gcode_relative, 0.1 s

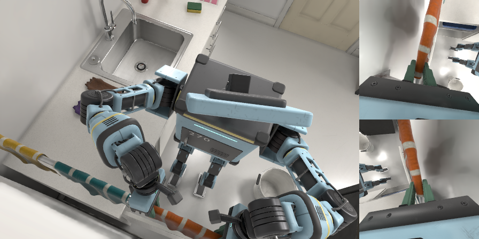R 445 -90 1420, 29 26 -92, 95 0 30, 19. L 447 98 1418, 29 -24 -93, -95 0 -30, 19. Base. Camera 516 -42 2173, -42 -10 -90, -38 92 7

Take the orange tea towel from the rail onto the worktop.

T1 G91 G1 X-0.1 Y0.0 Z1.3 A0.0 B0.1 C-0.2 S15.4
T2 G91 G1 X-0.1 Y0.3 Z1.0 A0.0 B0.0 C0.0 S15.6
